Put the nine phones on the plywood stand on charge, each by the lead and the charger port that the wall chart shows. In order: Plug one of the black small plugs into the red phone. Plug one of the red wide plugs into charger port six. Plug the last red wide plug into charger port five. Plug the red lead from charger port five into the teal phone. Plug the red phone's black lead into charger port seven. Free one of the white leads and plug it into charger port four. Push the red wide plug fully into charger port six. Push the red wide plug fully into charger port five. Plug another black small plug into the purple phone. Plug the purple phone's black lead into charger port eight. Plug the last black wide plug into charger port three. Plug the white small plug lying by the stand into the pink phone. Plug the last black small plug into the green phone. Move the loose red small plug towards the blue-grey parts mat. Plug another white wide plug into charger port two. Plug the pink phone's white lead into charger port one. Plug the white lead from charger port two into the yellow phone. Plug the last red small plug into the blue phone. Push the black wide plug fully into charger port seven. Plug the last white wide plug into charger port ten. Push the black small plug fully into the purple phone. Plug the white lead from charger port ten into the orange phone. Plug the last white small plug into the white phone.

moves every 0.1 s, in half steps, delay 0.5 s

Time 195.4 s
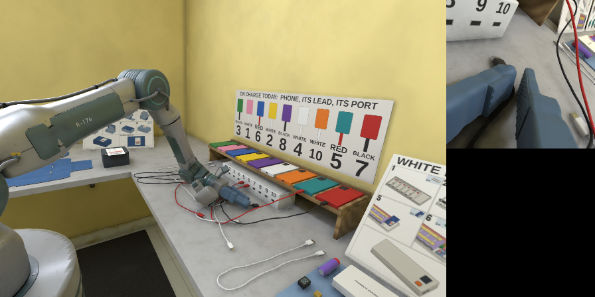C516 R521604423585531457464475410011e441507401

R504486494510470500500
R504488494512470501500
R504488494512470501500
R504486494510468500500
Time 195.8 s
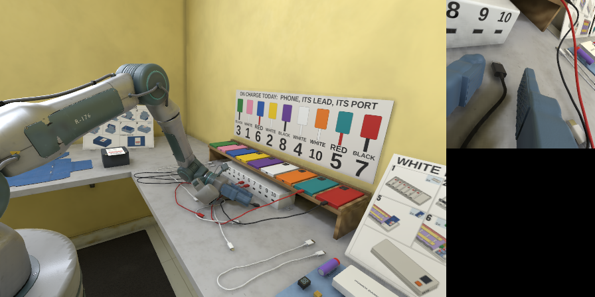C516 R521602423588531464470476408040e441502400

R502486496510470500500
R500492494506482500500
hold
hold
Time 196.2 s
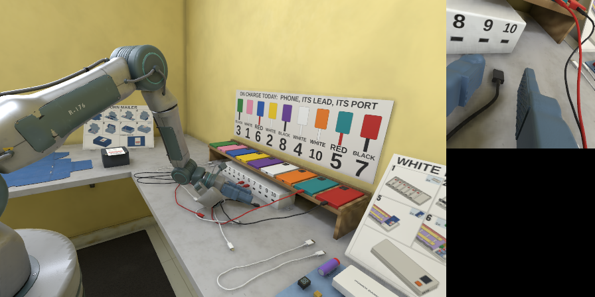C516 R523599422593533486491483402040e442493394

hold
R512504505498508506480
R526514511493518512500
R533520515491522514500
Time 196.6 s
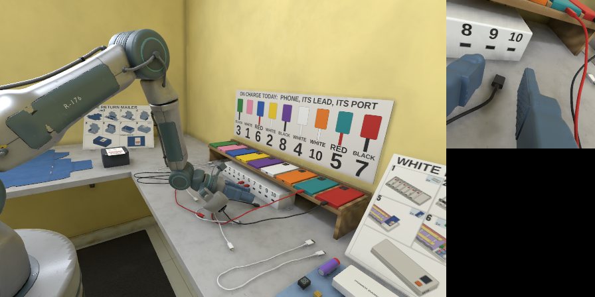C516 R524597422594534506510490401040e444487389

R529520513491520512500
R518518507496512508500
R504516500
R498512498
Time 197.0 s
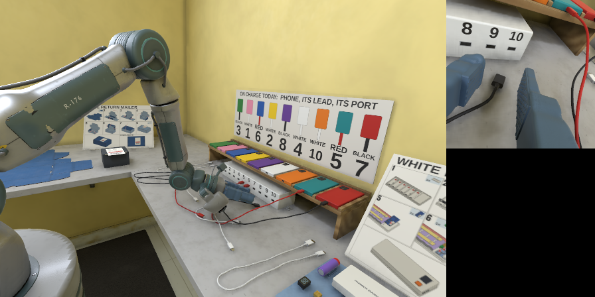C516 R524598422593535504508489401040e444487389

R498508500500500500500
R498504500
R498506498
hold
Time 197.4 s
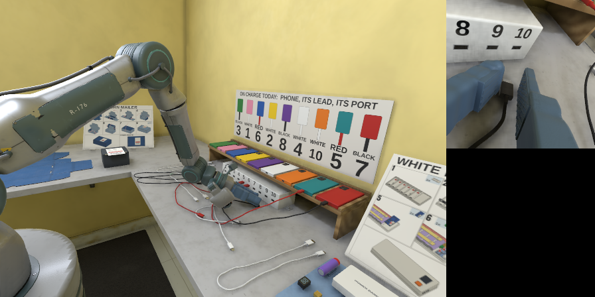C516 R530603425590543490496484401020e446493391

hold
R498506500
R496506500500500502494
hold
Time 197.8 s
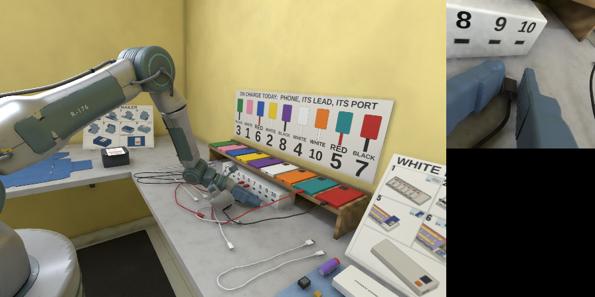C516 R530605425590543489496484401019e447495392

hold
hold
R496502496
R496496496498500500497
R496488496
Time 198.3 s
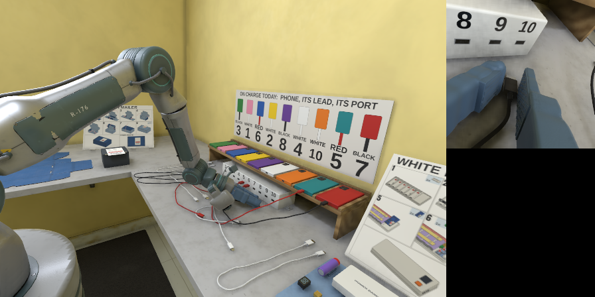C516 R530605425590543489496485401018e447495392

R496478496
R498470498
R498478498
hold
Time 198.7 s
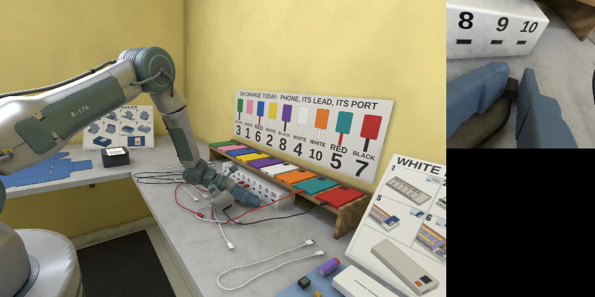C516 R530605426590543489496485401014e447495392

hold
hold
R492470498500494498493
R486444497500486496500
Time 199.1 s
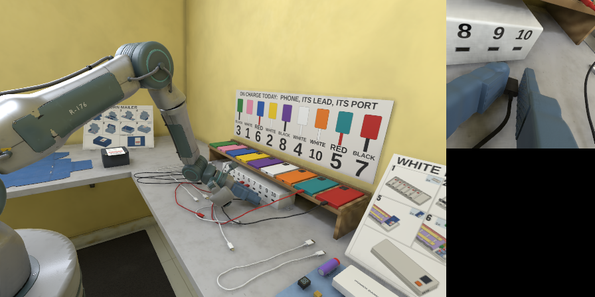C516 R530601426590543489496484401014e446492391

R474434507502478492500
R465446519503472488500
R456466534503468486500
R454482544503468486500
R462504550505468488500
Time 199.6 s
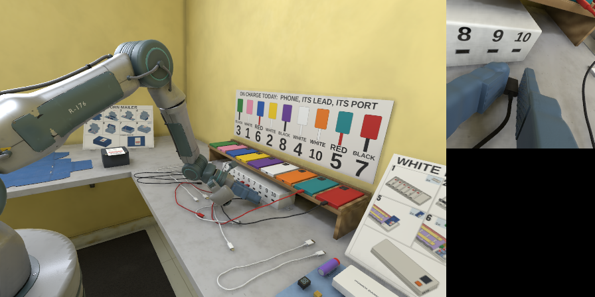C516 R530599426590542490497484401014e445490390

R476520553505468488500
R496536546505468488500
R512542537505468488500
R521542525504476492500
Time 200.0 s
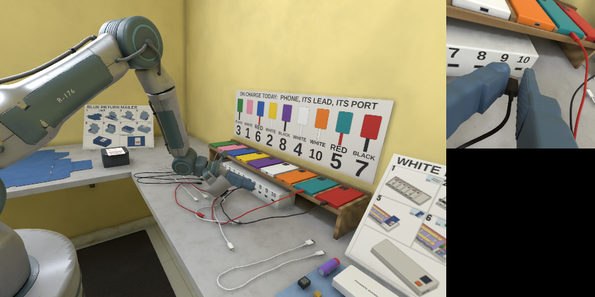C516 R523589429593536508514485402013e440481386

R521534517504484494500
R514518509
hold
hold
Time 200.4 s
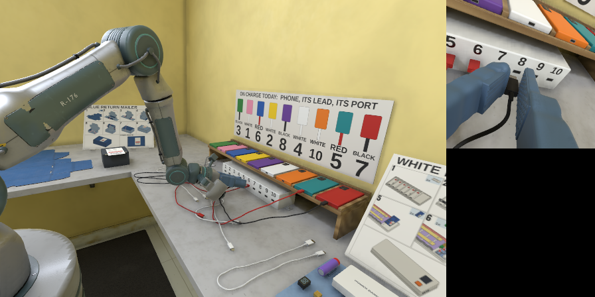C516 R518592440592528529534485407013e441486390

hold
R514494505500502500500
R526492509498506500500
R524492507
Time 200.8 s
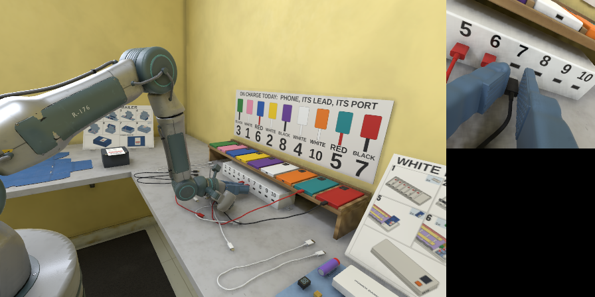C516 R522600444588523541545486412013e448495392

R512494503
R504496500
R504496500
R504498502
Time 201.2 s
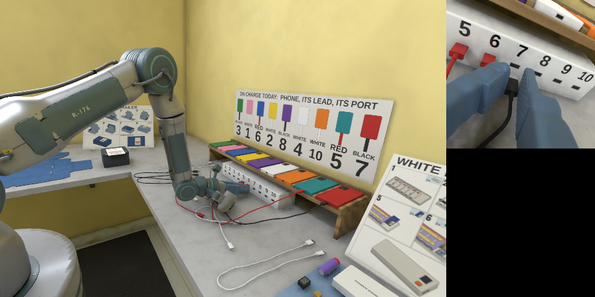C516 R523600445588523541545486412013e448496392

R504496502
R504496502
R506496502
R508496502
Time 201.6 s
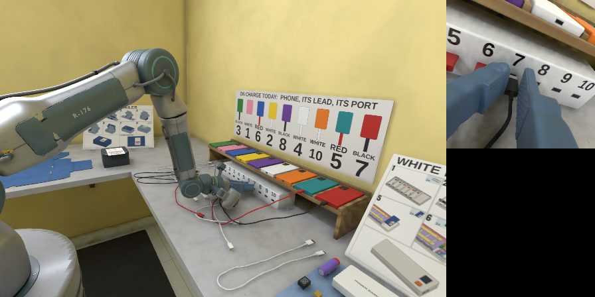C516 R527599446589523539543485411013e449496391

R508496502
R510496504
R512496505
R514496505
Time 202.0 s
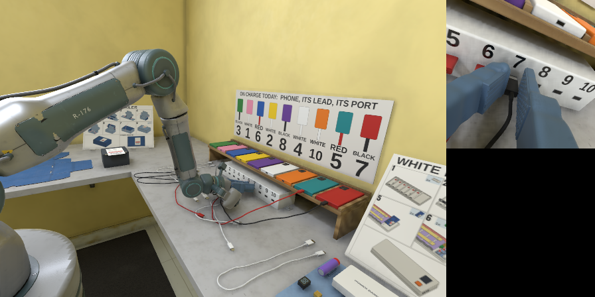C516 R527599447589523539543485411013e449496391

R514496505
R514496505
hold
hold
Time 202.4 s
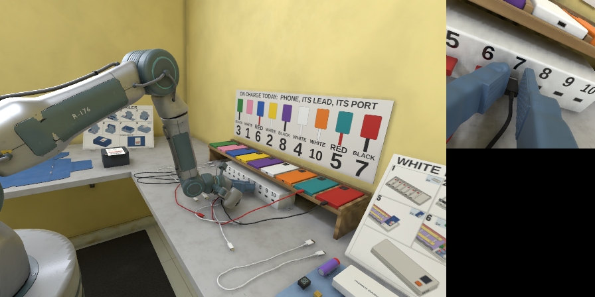C516 R528599447589524539543485411013e449496391

R504494498502502498510
R502494496
hold
R500494498500500498500
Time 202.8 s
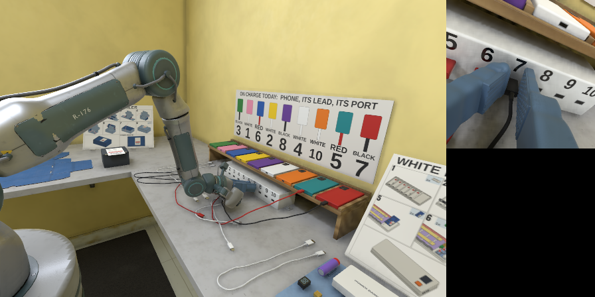C516 R529599448589524539543485411013e450497391

R494492500
R484486495500500500493
R476470491
R469458487502502500517
R451466474502512500500
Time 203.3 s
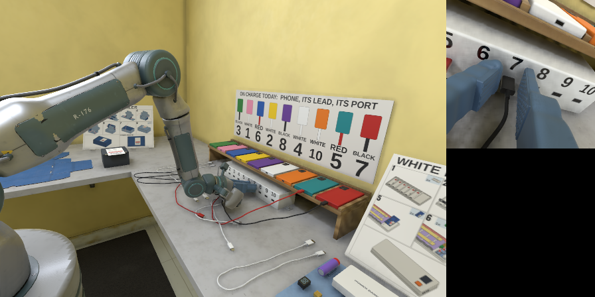C516 R529599447589523539543485411022e450497391

R432484461500522502500
R420496455500530502500
R422496453500536502500
R422498451500538502500
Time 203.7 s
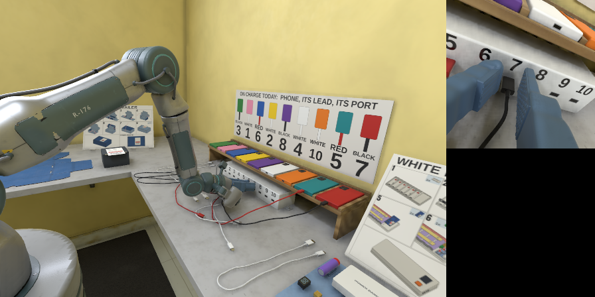C516 R527597446589524539543484411015e449494390

R420496451500540504500
R418496448500540504500
R418496450500538504500
R420498451500538504500
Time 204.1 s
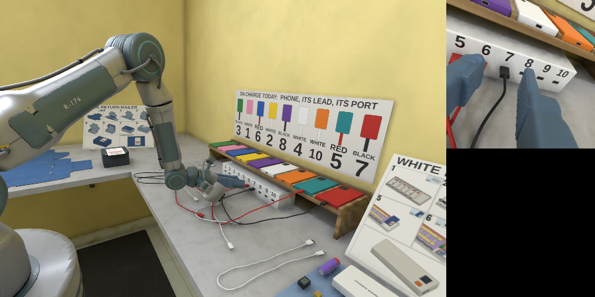C516 R515592440593524528532485406040e439488392

R420498451502538502500
R418498450502540502500
R416498450502540504500
R418500450502538504500
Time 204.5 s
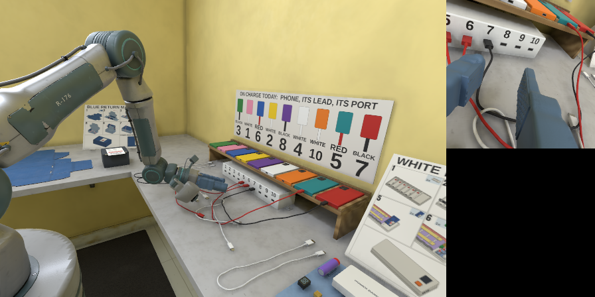C516 R499592430596527502506486401040e426486397

R424504451502536502500
R450520456502530502500
R476530463500522502500
R495522476500512502500
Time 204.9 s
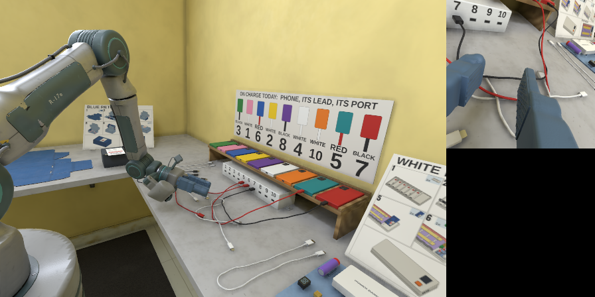C516 R482592420593529478481487403040e415485400

hold
hold
hold
R514506505494508504473
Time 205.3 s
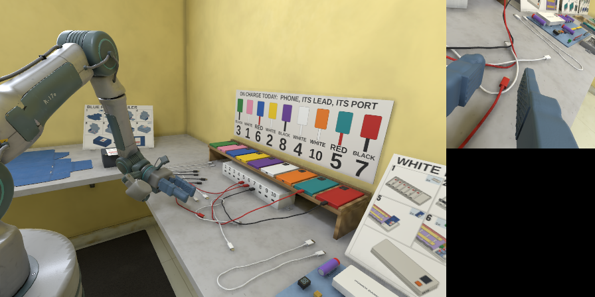C516 R468594410585531457459488410040e408486402

R528514511490516508500
R537520516486522509500
R531518515486520507500
R518518507
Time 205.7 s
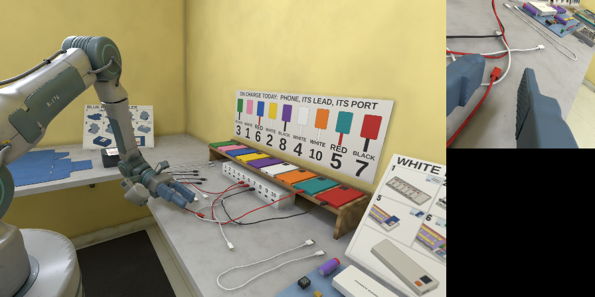C516 R467597408582532453454487412040e409489403

R502518498
R496518494
R496514496500500500487
R500508500
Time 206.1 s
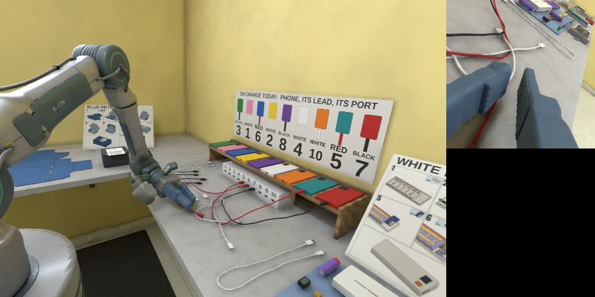C516 R472600410576532443447479418013e415494405

R502508502
hold
hold
hold
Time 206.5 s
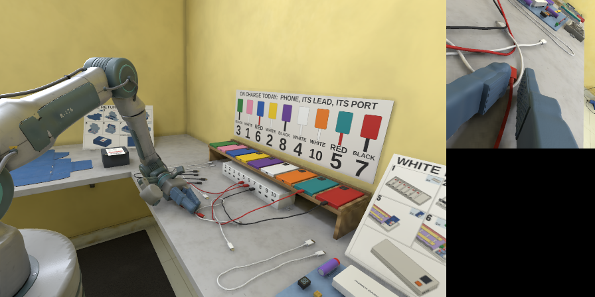C516 R474604411572530438443475421012e418500407

hold
hold
hold
hold
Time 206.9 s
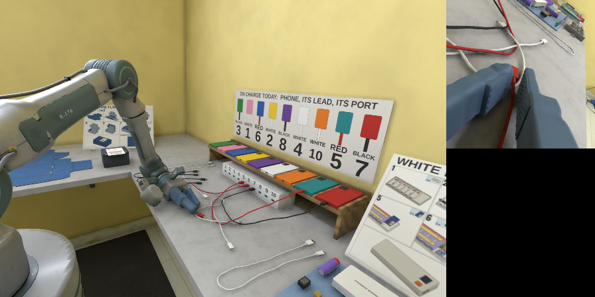C516 R474604411572530438443476422010e418501408

hold
R500492498
R500484500
R500474502
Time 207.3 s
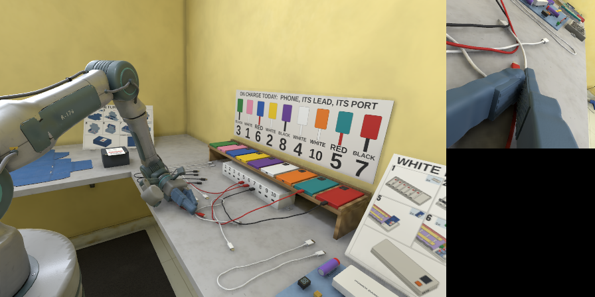C516 R475605412572530438443475422000e418502408

R500472504
hold
R498492500
hold
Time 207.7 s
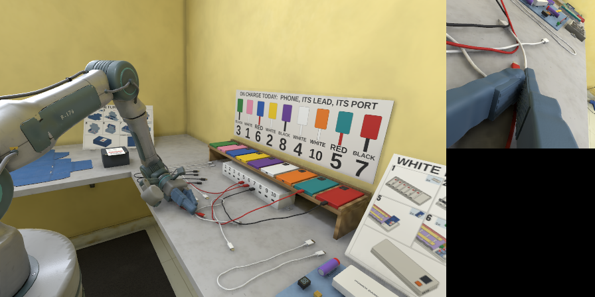C516 R475605412572530438443475422000e418502408

hold
hold
hold
hold
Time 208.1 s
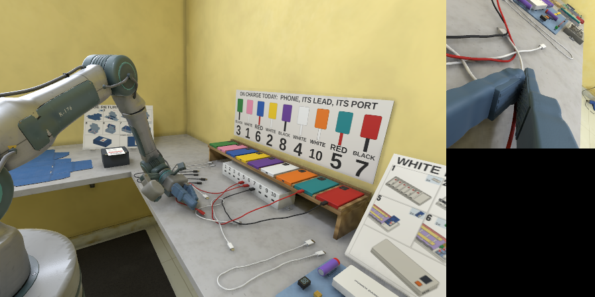C516 R475601413572531438443475422000e418498406

hold
R498494498
R496478500500504500500
R488462499500508500500
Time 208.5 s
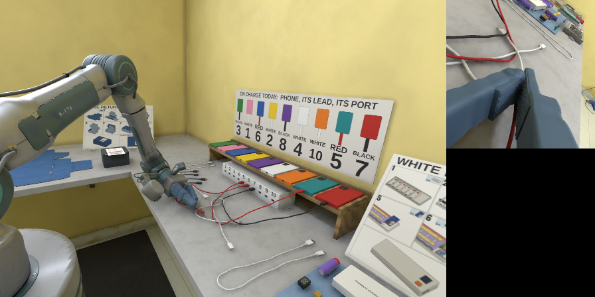C516 R475600413572531438443475422000e418498406

R472462493502514500500
R457474482500518500500
R447490474500518500500
R443502470500520498500
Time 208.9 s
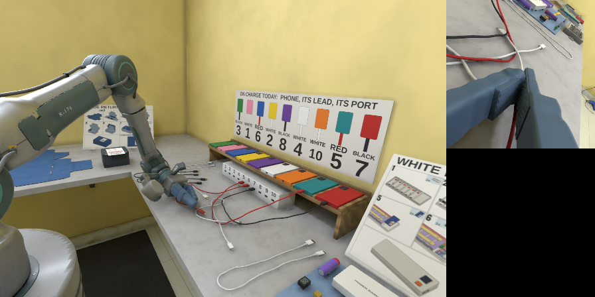C516 R475600413572531438443475422000e418498406

R445514468500520498500
R449526470500520500500
R457534480500514502500
R464536492500510500500
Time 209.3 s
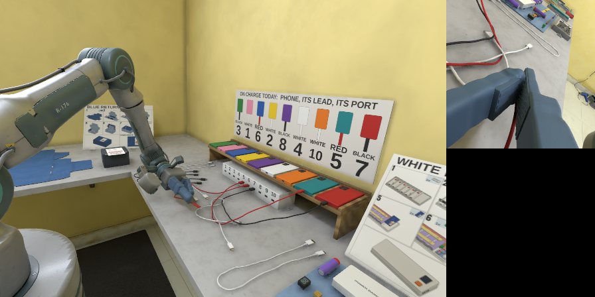C516 R470594411566531432437475427000e416494405

R474530501
R480522505
R488510503
hold
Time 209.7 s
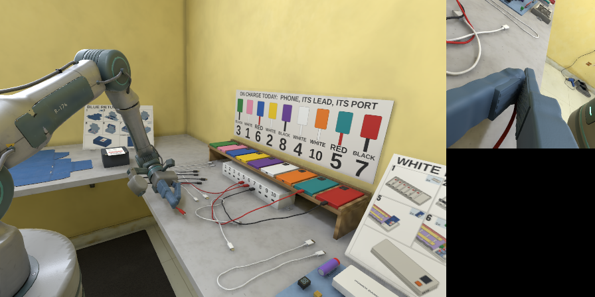C516 R459597405557531424427476436000e414496406

hold
hold
R496498496500500500512
R494500494
